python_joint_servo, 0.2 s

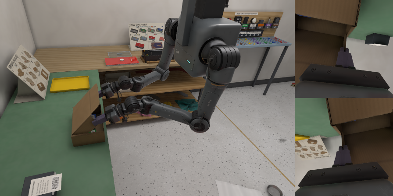R joints 2 12 -35 107 37 -39 2, 575 -137 962, 92 -3 -39, 3 100 0, 2. L joints 1 2 -31 104 32 -36 -6, 581 92 962, 92 -3 -39, 3 100 0, 2. Torso joints 486. Base. Camera 578 874 1632, -27 -78 -56, -95 29 5
right.servo_j([0.042, 0.204, -0.609, 1.861, 0.647, -0.680, 0.029])
right.gripper.move(0.002)
left.servo_j([0.016, 0.035, -0.540, 1.814, 0.565, -0.625, -0.101])
left.gripper.move(0.002)
torso.move(0.486)
base.move(0.000, 0.000, 0.000)

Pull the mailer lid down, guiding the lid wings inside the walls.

right.servo_j([0.041, 0.205, -0.608, 1.862, 0.646, -0.680, 0.031])
right.gripper.move(0.000)
left.servo_j([0.016, 0.037, -0.540, 1.811, 0.561, -0.623, -0.101])
left.gripper.move(0.000)
